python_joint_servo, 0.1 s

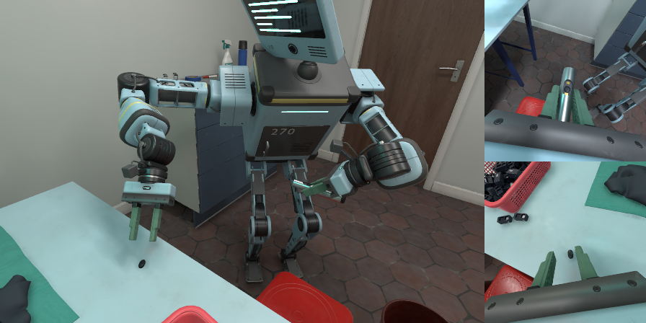R joints -2 101 23 111 56 -43 -122, 569 -499 793, 66 -12 -74, -19 -98 -1, 35. L joints 101 6 -52 75 -77 97 -65, 485 -73 843, -51 -57 -64, -75 67 0, 23. Torso joints 260. Camera 1066 -348 1222, -89 13 -44, 13 99 3
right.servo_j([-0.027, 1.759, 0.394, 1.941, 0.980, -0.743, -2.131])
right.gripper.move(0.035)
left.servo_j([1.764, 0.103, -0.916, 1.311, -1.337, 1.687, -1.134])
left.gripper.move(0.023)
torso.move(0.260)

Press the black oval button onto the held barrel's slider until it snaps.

right.servo_j([-0.134, 1.820, 0.418, 1.898, 0.913, -0.693, -2.007])
left.gripper.move(0.000)
